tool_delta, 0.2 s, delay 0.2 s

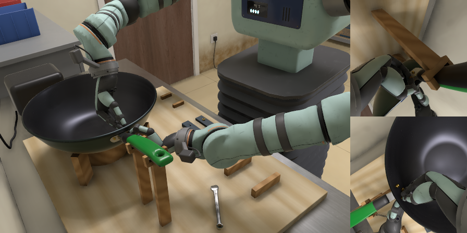R -143 380 547, 58 47 -67, -49 85 17, 0, tips 10 36 104, 18 41 105, 4 42 105. L -132 393 535, -81 -52 26, 50 -85 -16, 0, tips 15 -29 90, 16 -46 91, 5 -37 61. Base. Camera 1397, -4 56 83, 100 7 0

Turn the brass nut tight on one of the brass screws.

R500500501t503505500i500499500m500499500 L500501499469484572500t500493497i501506498m500500495 B500500500
